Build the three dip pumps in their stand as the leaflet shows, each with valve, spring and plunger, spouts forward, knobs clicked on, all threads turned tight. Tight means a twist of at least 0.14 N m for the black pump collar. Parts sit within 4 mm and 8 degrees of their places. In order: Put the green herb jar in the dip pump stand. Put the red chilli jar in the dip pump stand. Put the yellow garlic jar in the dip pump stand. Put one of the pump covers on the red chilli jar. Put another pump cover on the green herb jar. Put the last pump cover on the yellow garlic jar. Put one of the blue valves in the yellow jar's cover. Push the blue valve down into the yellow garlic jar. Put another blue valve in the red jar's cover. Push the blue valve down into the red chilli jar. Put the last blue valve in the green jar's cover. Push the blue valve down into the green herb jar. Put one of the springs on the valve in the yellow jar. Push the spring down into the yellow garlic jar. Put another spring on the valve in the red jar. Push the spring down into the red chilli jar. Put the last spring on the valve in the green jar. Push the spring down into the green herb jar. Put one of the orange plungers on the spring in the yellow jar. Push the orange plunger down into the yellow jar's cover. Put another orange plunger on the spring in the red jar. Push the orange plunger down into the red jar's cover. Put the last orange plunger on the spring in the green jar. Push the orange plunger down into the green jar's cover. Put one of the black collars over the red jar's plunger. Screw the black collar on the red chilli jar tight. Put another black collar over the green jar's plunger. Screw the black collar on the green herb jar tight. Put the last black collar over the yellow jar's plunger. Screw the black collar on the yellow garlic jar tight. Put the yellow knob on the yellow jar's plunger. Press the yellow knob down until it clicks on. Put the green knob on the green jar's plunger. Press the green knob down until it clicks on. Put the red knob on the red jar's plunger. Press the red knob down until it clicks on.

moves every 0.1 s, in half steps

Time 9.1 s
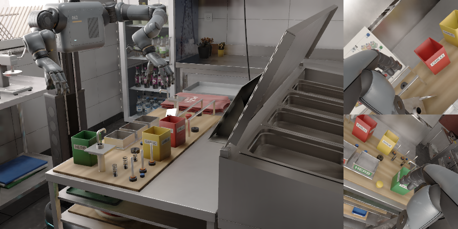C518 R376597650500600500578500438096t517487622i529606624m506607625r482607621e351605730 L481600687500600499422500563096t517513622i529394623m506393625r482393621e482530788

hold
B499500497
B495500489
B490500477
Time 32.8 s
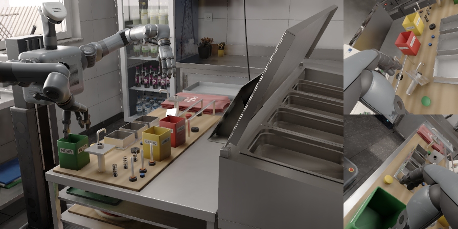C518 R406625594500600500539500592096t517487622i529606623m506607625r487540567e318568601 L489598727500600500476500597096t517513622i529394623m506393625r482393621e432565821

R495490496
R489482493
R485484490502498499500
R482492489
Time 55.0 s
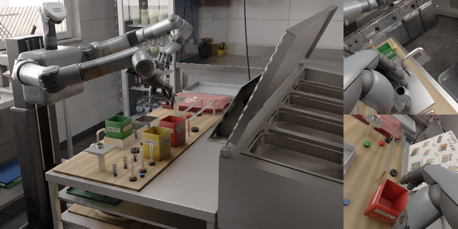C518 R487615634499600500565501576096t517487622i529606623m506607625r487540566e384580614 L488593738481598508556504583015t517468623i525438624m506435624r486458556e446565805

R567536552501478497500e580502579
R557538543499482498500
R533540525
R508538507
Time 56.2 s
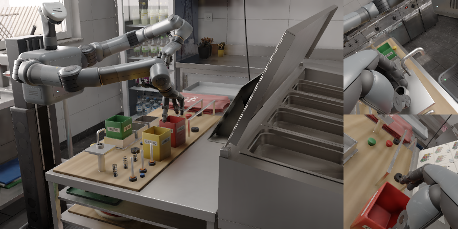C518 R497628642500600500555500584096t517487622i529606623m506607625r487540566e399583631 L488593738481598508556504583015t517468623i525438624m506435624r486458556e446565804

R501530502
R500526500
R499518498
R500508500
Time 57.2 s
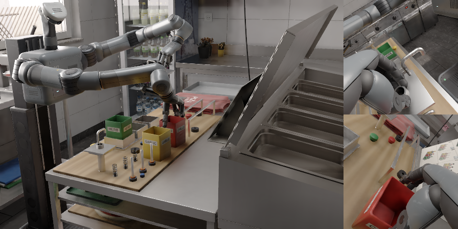C518 R497633642500600499555500584096t517487622i529606623m506607625r487540566e399586631 L488593738481598508556504583015t517468623i525438624m506435624r486458556e446565805

Rt500505502i499495502m500495500
Rt500511502i499489501m500489500
Rt500511502i499489501m500488500
Rt500510501i499489500m500488500 Lt502473489m500517492
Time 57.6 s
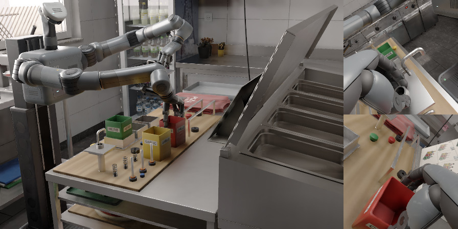C518 R497633642500600499555500584082t517497624i528596625m506596625r487540566e399586631 L488593738481598508556504583015t517468623i525439624m506435624r486458556e446565805

Rt500499500i500501500m500495500
Rt500503501i500499500m500499500
Rt500512502i500496501m500497500r500500498
Rt501521502i499490501m500493500r500500497
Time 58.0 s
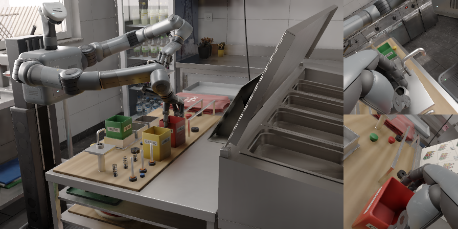C518 R497633642500600499555500584081t516497624i528595625m506595625r487540565e399586631 L488593738481598508556504583015t516468623i525439624m506435624r486458556e446565804

Rt501521501i499490501m500491500
Rm500490500r500500497
Ri499489501r500500497
hold
Rr500500497
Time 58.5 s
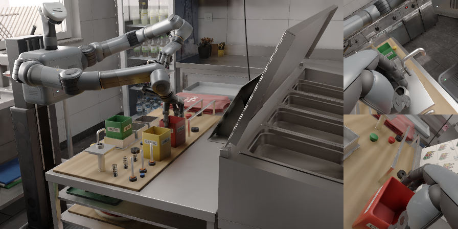C518 R497633642500600499555500584079t517499624i528595625m506595625r487540561e399586631 L488593738481598508556504583015t516468623i525439624m506435624r486458556e446565804

R500492500
R500480500
R493464504r500501498 Lt504472489i499512496
R478450510502498499500e475484464
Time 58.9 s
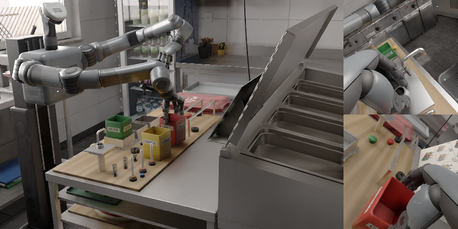C518 R497629643500600499555500584079t517499624i528595625m506595625r487540559e399585630 L488593738481598508556504583015t516468623i525439624m506435624r486458556e446565805

R458448519502496496500e456484440
R439454530502496496500r500501499
R425462538502496496500
R420468541501494495500
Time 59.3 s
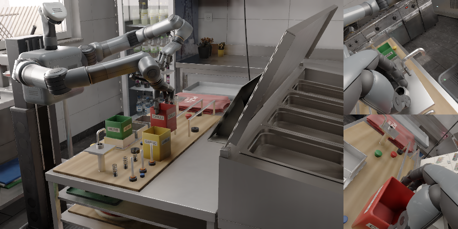C518 R485620649503600501552498585079t517499624i528595625m506594625r487542557e386582616 L488593738481598508556504583015t516468623i525439624m506435624r486458556e446565805

R418474542503494494500
R416478543504494495500
R416480543502494496500e440492463
R418482542502496496500e443486468
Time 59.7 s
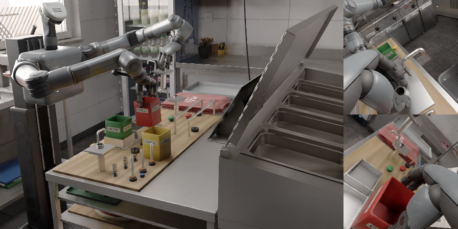C518 R468615658508600502548494587079t517499624i528595625m506594625r487542557e372582606 L488593738481598508556505583015t516468623i525439624m506435624r486458556e446565804

R419484544502496496500e443492473
R419488544504494495500e446492478
R437500534
R468520516502498499500
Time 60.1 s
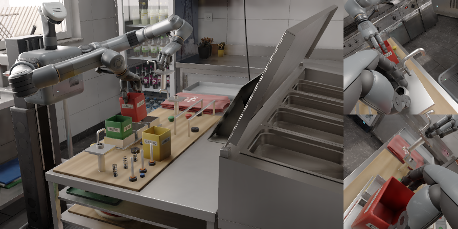C518 R451614667511599504546491589079t517499624i528595625m506594625r487542557e360580601 L488593738481598508556504583015t516468623i525439624m506435624r486458556e446566805

R493524504
R500516500
hold
hold
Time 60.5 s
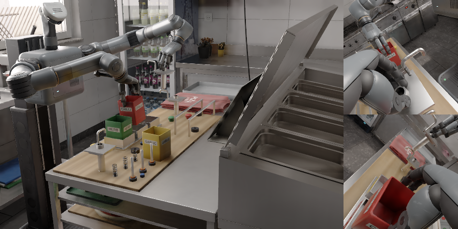C518 R451617667511599505545491589079t517499624i528595625m506594625r487542557e359581601 L488593738481598508556504583015t516468623i525439624m506435624r486458556e446565804

hold
hold
R500500500
R498504501499498498500
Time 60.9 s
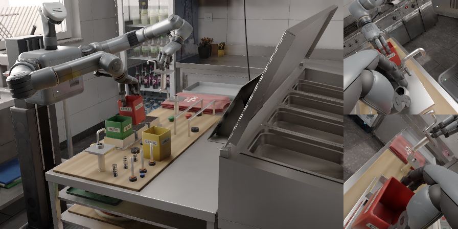C518 R451617668511599505545491589079t517499624i528595625m506594625r487542557e359582601 L488593738481598508556504583015t516468623i525439624m506435624r486458556e446565805

R497508499498496497500
R497510499
R497510499
R500510500 Lt505472489m500518491
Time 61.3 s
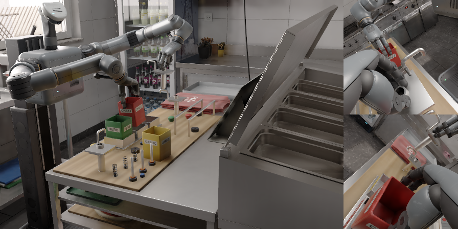C518 R450619668512599504544491590079t517499624i528595625m506594625r487542557e358582600 L488593738481598508556504583015t516468623i525439624m506435624r486458556e446565805

R500510500
R500510500
R497508499
R495506499
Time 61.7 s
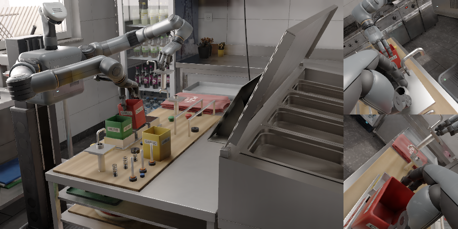C518 R450621667512599504544491590079t517499624i528595625m506594625r487542557e358583600 L488593738481598508556504583015t518469623i525439624m506435623r486458556e446565805

R492506498
R492506498
R495506499
R497506499
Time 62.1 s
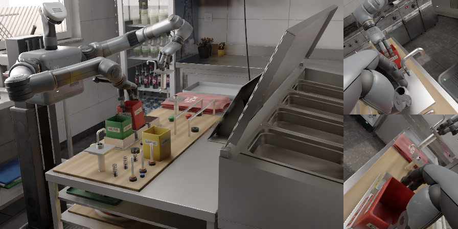C518 R449623667513599504544491590079t517499624i528595625m506595625r487542557e357584600 L488593738481598508556504583015t518469623i525439624m506435623r486458556e446565805

R500508500498500501500 Lt502472489m500517492
R503510501498500504500
R505510501499500505500
R505508501499500505500
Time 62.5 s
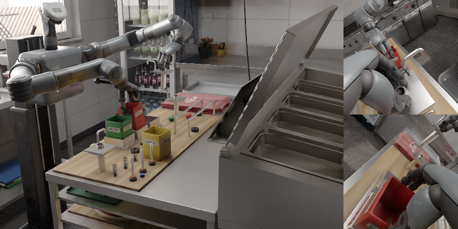C518 R450625667510599504544492590079t516499624i528595625m506595625r487542557e359585600 L488593738481598508556504583015t518469623i525439624m506435623r486458556e446565805

R505508501498500504500
R505508501496500505500
R506508503497500506500
R506508503499500505500
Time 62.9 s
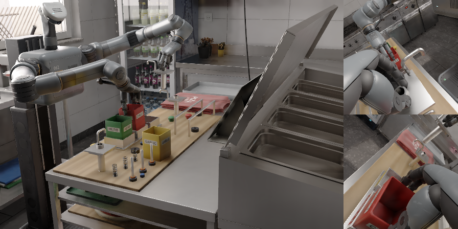C518 R451627668506600501544496590079t516499624i528595625m506595625r487542557e362585602 L488593738481598508556504583015t517469623i525439624m506435623r486458556e446565805

R505508501499500505500
R504508502
R503508501499500503500
R501508502
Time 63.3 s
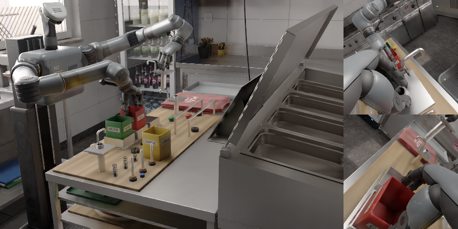C518 R452629668503600501544498590079t516499624i528595625m506595625r487542557e364586603 L488593738481598508556504583015t517469623i525439624m506435623r486458556e446565804

R501508502
R500510500
R497510499
R498508501t502518501r500501499
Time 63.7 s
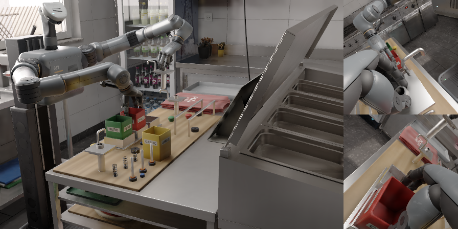C518 R453632668503600501544498590079t516499624i528595625m506595625r487542557e365587603 L488593738481598508556504583015t517469623i525439624m506435623r486458556e446565804

hold
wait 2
R497504499t502511501i499494501m500494500
Rt500502500i500499500m500499500
Rt500499500i500501500m500501500
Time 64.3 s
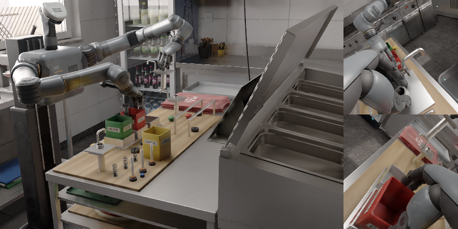C518 R453632668503600500544498590080t516498624i528595625m506595625r486543556e365587603 L488593738481598508556504583015t517469623i525439624m506435623r486458556e446565805

Rt500499500i500502500m500502500
Rt500498500i500502500m500502500
R499500498t500498500i500502500m500502500 Lt501472489
Rt501493499i500504500m500508500r500499503
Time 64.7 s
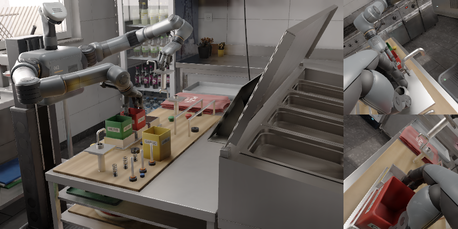C518 R453632668503600501544498590085t516496624i528598625m506598625r486543556e365587603 L488593738481598508556504583015t517469623i525439624m506435624r486458556e446565805

Ri500504500m500507500r500498506
Ri501505499r500498507
Rr500498506
Ri500502500r500499505
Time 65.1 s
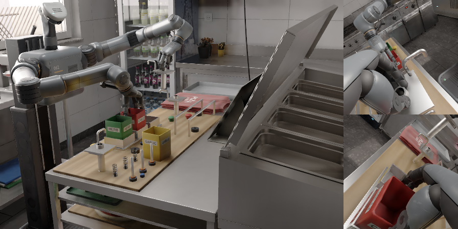C518 R453632668503600501544498590096t517490623i529604624m506604625r487540563e365587603 L488593738481598508556504583015t516469623i525440624m506435624r486458556e446565804

hold
Lt504471489
hold
hold
hold
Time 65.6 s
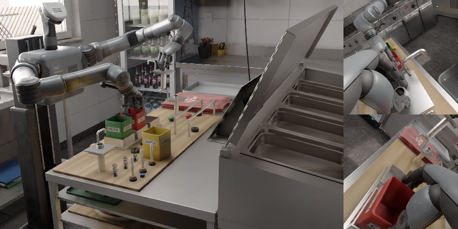C518 R453632668503600501544498590096t517490623i529604624m506604625r487540566e365587603 L488593738481598508556504583015t516469623i525440624m506435624r486458556e446565804

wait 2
R498490501
R498482501e503484501
R500478500
R500480500
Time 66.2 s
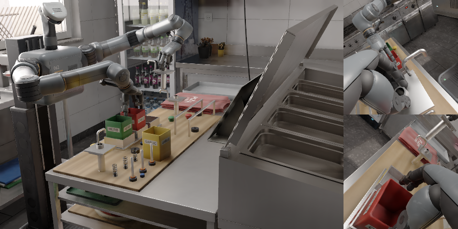C518 R453629668503600501544498590096t517490623i529604624m506604625r487540566e365585603 L488593738481598508556504583015t516469623i525440624m506435624r486458556e446565805

R500488500 Lt505471488
hold
hold
hold
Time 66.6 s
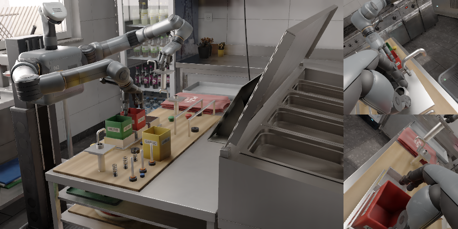C518 R453628668503600501544498590096t517490623i529604624m506604625r487540566e365585603 L488593738481598508556504583015t517469623i525440624m506435623r486458556e446565805

R498480501t500497499i500502499m500503499
R500460496500502500500
R512456468498504501500m500502500
R526464437499504503500i500501500
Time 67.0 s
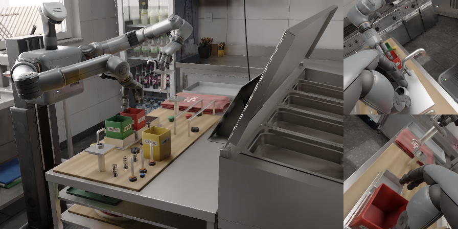C518 R454621666503600500545499589096t517487622i529606623m506607624r487540566e365582603 L488593738481598508556504583015t517469623i525440624m506435623r486458556e446565805

R536478415501506502500
R542490404501506502500
R543498402498504501500
R541500403498504501500e522496510
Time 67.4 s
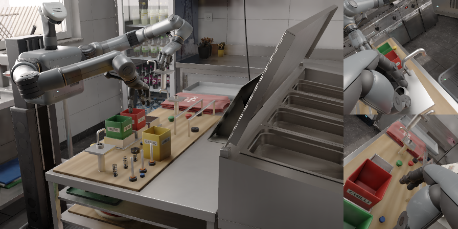C518 R462618646501600500549499587096t517487622i529606623m506607625r487540566e367583604 L488593738481598508556504583015t517469623i525440624m506435623r486458556e446565805

R541500403498506501500e527494510
R542500404e535500517
R543500402498504501500e543498523 Le500502500
R543502402498506501500e552492530
